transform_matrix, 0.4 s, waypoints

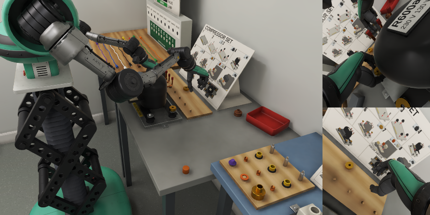R 594 -66 878, 0 0 -100, 98 17 0, 36, tips 14 21 124, 24 72 125, 6 73 125, -10 40 66, -21 39 59. L 441 61 859, 0 0 -100, -96 28 0, 29, tips 22 -26 124, 25 -70 125, 5 -70 125, -10 -40 58, -22 -41 53. Base. Camera 52 -1032 1485, 30 78 -55, 93 -36 -1
right matrix: -0.174 0.985 0.001 0.594 0.985 0.174 -0.001 -0.066 -0.001 0.001 -1.000 0.878; gripper: 0.036; thumb: 0.014 0.021 0.124; index: 0.024 0.072 0.125; middle: 0.006 0.073 0.125; ring: -0.010 0.040 0.066; little: -0.021 0.039 0.059
left matrix: -0.280 -0.960 -0.003 0.441 -0.960 0.280 -0.003 0.061 0.004 0.002 -1.000 0.859; gripper: 0.029; thumb: 0.022 -0.026 0.124; index: 0.025 -0.070 0.125; middle: 0.005 -0.070 0.125; ring: -0.010 -0.040 0.058; little: -0.022 -0.041 0.053
base: 0.000 0.000 0.000

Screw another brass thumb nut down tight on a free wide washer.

right matrix: -0.174 0.985 0.001 0.594 0.985 0.174 -0.001 -0.067 -0.001 0.001 -1.000 0.878; index: 0.024 0.071 0.125; middle: 0.006 0.072 0.125
left matrix: -0.136 -0.991 -0.001 0.441 -0.991 0.136 -0.001 0.060 0.001 0.001 -1.000 0.859; gripper: 0.022; thumb: 0.015 -0.025 0.124; index: 0.024 -0.062 0.126; middle: 0.006 -0.061 0.125; ring: -0.010 -0.041 0.066; little: -0.021 -0.039 0.060
